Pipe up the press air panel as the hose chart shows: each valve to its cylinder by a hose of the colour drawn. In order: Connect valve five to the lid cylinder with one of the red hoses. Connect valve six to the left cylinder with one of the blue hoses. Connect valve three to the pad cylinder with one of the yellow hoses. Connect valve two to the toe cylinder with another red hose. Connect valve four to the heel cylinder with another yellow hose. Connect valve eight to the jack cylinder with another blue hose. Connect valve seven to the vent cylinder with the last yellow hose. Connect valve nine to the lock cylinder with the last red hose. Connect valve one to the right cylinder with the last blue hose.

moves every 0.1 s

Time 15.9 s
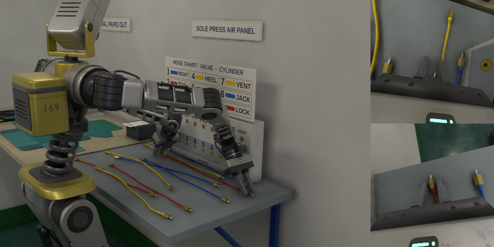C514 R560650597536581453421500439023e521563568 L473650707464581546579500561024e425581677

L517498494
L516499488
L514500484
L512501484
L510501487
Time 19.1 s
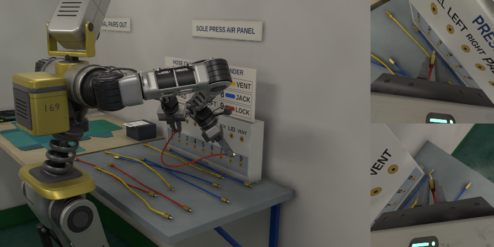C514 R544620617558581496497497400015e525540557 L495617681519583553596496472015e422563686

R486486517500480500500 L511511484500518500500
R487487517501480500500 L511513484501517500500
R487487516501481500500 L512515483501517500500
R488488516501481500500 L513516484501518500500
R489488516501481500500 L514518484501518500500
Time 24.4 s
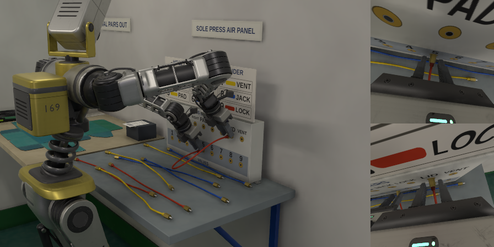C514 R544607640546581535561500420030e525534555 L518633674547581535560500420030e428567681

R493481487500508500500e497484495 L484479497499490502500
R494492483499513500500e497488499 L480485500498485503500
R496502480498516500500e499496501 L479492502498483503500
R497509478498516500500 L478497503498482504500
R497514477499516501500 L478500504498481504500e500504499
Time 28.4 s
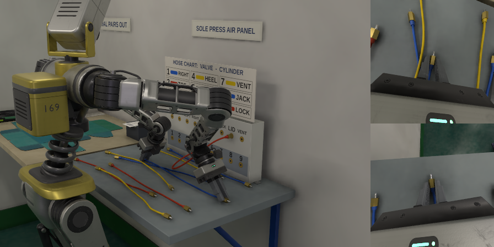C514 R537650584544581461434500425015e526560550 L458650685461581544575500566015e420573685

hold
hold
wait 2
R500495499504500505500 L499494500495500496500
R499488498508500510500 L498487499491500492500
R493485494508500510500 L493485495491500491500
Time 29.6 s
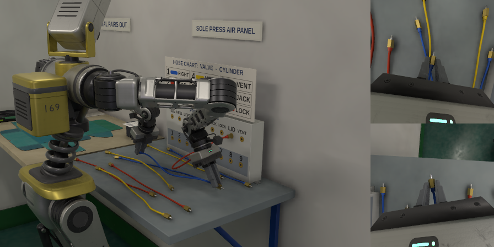C514 R531634582538589475445500417015e528551536 L455640681475590537583500556015e408567693

R496454522499482497500e499475507 L512482503501518500500
R496457527499482497500e499474510 L515483504502519500500
R496462530499482497500e498478514 L518484505502519500500
R495467531499483497500e497481517 L519484506501519500500
R494472532499484497500 L519484505501519500500
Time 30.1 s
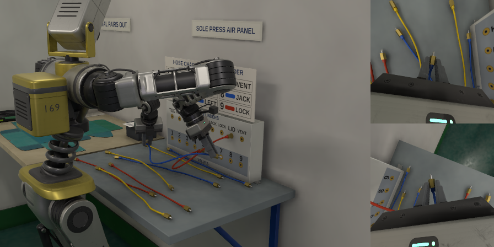C514 R529613597550586488474501403015e527539542 L463631683490589545597499524015e410560693

R493476533500485497500 L519485505502519499500
R492482534500486497500 L519485505502519499500
R491488535501486498500 L518486505501519499500
R491493535501486498500 L518486504501519499500
R490497535501486498500 L517485504502519499500
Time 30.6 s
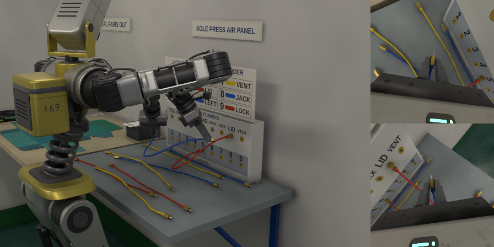C514 R524606615555583502500502400015e525534553 L473623686508587548599497489015e410555694

R489503534500486498500 L517485503502519500500
R489508534500486499500 L517485503502519500500
R489512534500486499500 L516486502502519499500
R489516534501486499500 L515486502502519499500
R489520533500486499500 L515486501502519499500
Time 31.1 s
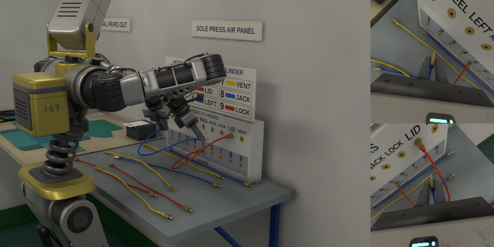C514 R519612634555582516526501403015e522537566 L482615687525585546589498455015e407550695

R491524532500485499500 L515486501503519499500
R492529532500484499500 L515487501503519499500
R494532532500484499500 L514489502503519499500
R497534531500484499500 L515491503503518498500
R501535529500484500500 L515495504503516498500
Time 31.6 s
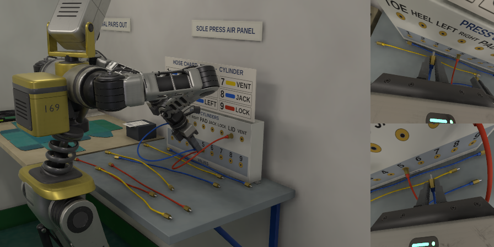C514 R516628651550581530552499415015e518547577 L490609688542582539569499427015e404546696

R505531523501488500500 L514500505502512499500
R509524516501492500500 L512504506501508499500
R509513511500496500500 L509504506
R507504507 L507502505500501500500
R504500503 L505500503
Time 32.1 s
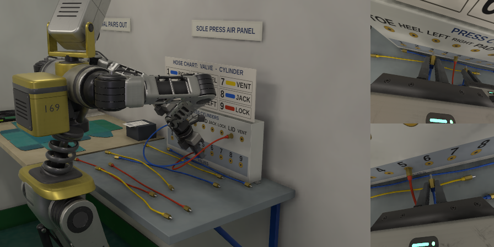C514 R520636658546581535561500421015e516554580 L495611691547581536561500421015e404547696

R503500501
L501499501
hold
L500500500
hold
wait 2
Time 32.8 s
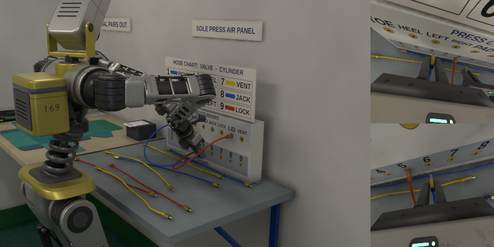C514 R520636658546581535561500421015e516554580 L495610691547581536561500421015e405547696

R505499503500498500500 L504500504502501498500
R510498506500497500500 L508501508503502497500
R512498507500497500500 L510501509
R509499507 L509500507
R507499506 L508499505
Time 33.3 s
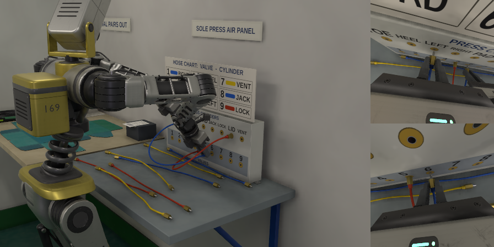C514 R525636661545581537564500423015e516554580 L500611694549579537560500420015e406548696

R506500505 L506500505
R506500505 L506500505
R506500505 L506500505
R505500505 L506500504
R505500504
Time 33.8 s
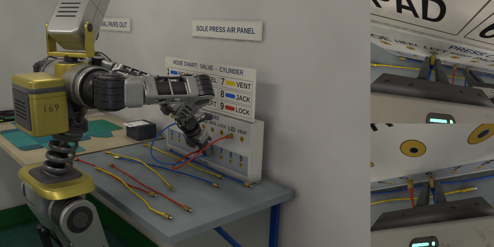C514 R527636662545582536564500423015e515555581 L501611696549579537560500420015e408548695

R504500503501500499500
L504500503
hold
R504499503 L504500503
R507499505502500499500 L507500506501500498500
R511499507503500498500 L509500509501500497500
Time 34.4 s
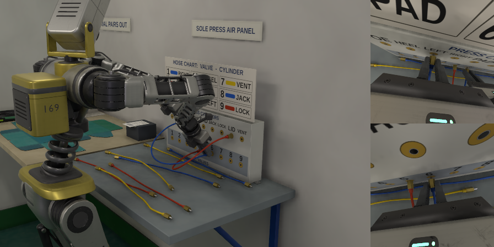C514 R527636662545582537564500423015e515555581 L502611696549579537560500420015e408548695

R514499509505500500500 L511500512499500495500
R517499510507500500500 L513500515498500493500
R516499510502501496500 L513500515503499497500e505499498
R516499510496501492500 L512500514509499502500e514495495
R515499509500501496500 L512500514504499499500
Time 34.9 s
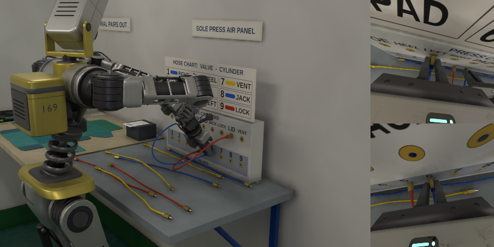C514 R528636663546581537563499423015e514556582 L502611696549579537560501420015e409548694

R513499507508500502500 L511500512496499493500
R506499503505500502500 L506500507498499496500
R500499500497500498500 L501500501503499502500
R498499499 L500500500504500503500
L500500500
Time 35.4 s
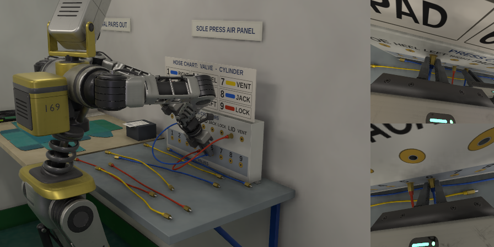C514 R528636663545581538564500423015e515555581 L502611697549579536560499420015e408548695

hold
hold
R499499499499500500515 L500500500500500500510
L500500500500500500509
hold
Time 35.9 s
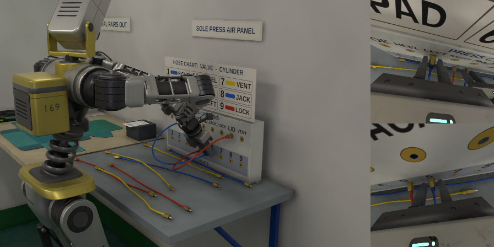C514 R528636663545581537564500423030e515555581 L502611697549579537560500420024e408548695

hold
L498501498
L494503494499500501500
L491503493499499502500
L492503494499499502500
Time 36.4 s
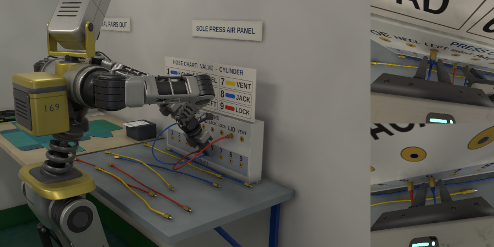C514 R528636663545581537564500423030e515555581 L500612694548580536560500420024e407548695

L494502496499500502500
L497502498499500501500
L499500499
hold
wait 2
L500500500500500500476
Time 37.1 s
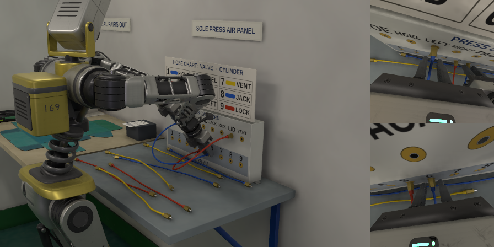C514 R528636663545581537564500423030e515555581 L499612693547581535560500420024e407548695

hold
hold
hold
L501500501
L503500504
L505500507502500500500
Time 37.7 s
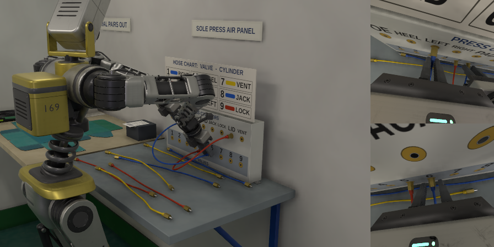C514 R527635663545581537564500423030e515555581 L498612693547581535560500420009e407548695

L508500511504500500500
L510499513503500497500
R501502501 L512498515498499492500
L513498516
L512498516506499499500
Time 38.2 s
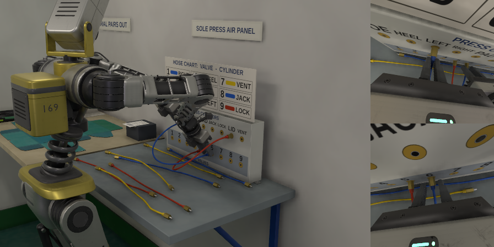C514 R527635662545581537564500423030e515555581 L499612694550581532560496420009e406549696

hold
L512497515500499495500
L509498510496499493500
L503499503500499499500
L499499499504498503500
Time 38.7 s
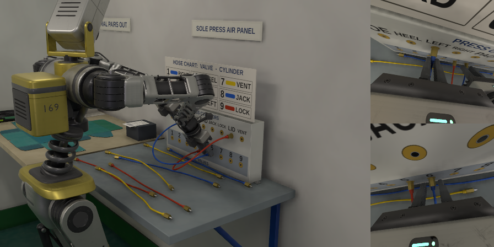C514 R527635663545581537564500423030e515555581 L499612694549581533560496420009e406548696

hold
hold
hold
hold
L499500499500500500521
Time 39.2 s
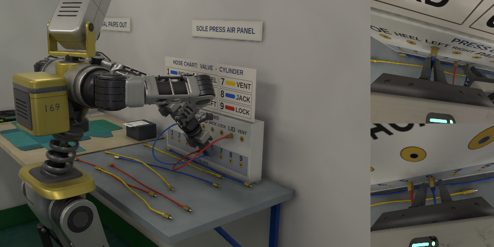C514 R528636663545581537564500423030e515555581 L499612694547581536561500420009e407548695

hold
hold
hold
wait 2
R497489498 L497486498
R493478495500502500500e503481497 L493473496500499500500
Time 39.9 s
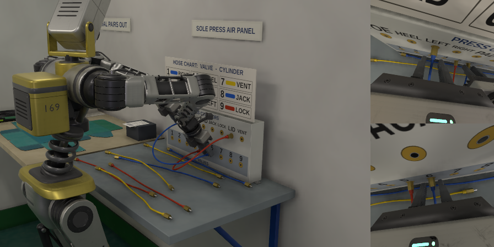C514 R527634663545581537564500423030e515554581 L498610693547581535561500421030e406547695

R488475490500508500500 L489474497500493500500
R484481485499514501500 L484487500499486501500
R482488484499517501500 L482498505499482501500
R482492483499518501500 L481503507500481501500
R481496483500518501500 L480508508500480501500
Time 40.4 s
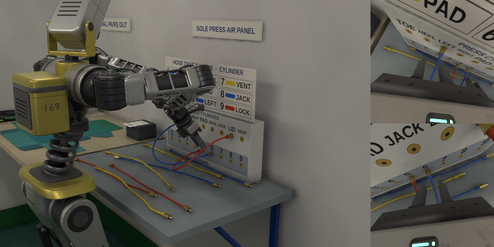C514 R519625655551582525544500410030e515547582 L490604694536582545578500437030e404543696

R482498482500518502500 L480510507499480501500
R482499482499518502500 L479512507499481501500
R482499482499517501500 L477513507500481501494
R482500482500517501500 L476513508500480500500
R482500481500517501500 L475514507500480500500e500505500
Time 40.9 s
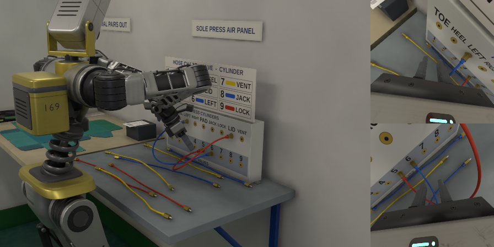C514 R509624646555583507513500401030e512548585 L478610698517582554595500469024e405547696

R483501481500516501500 L474515507500480501500e497503501
R483501481500516500500 L473515507500480501500e497506501
R483502481499516500500 L472515507500480500500
R483502481499515500500 L471515506501481500500
R484503480500515500500 L470516505501481501500
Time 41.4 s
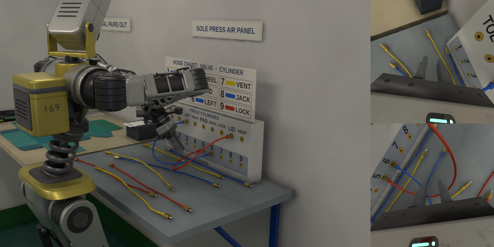C514 R500625636554584491483500401030e510551588 L464618702497582557600501505024e402550697

R485503480500515500500 L470516504500480501500
R486504480500515500500 L468516504500480500500
R487505480499516499500 L467515504501481500500
R488506480499516499500e497501503 L466515503501481501500
R489507481499516499500e496497504 L466515502501480501500
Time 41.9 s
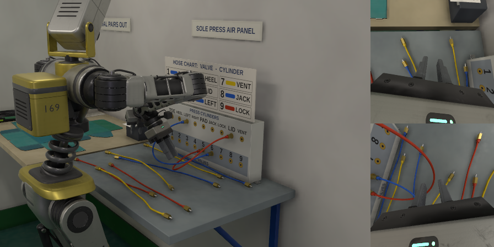C514 R492627625550583476456500410030e509554589 L447626705476581553592501540024e397555698

R491508482499516499500e498500502 L465515502501480500500
R493510482499517499500e499507501 L465515502500480500500
R495511482499518499500e502511497 L465514502500480500500
R497512483499519499500 L466513501501481500500
R499516485499519499500 L468514501501481500500
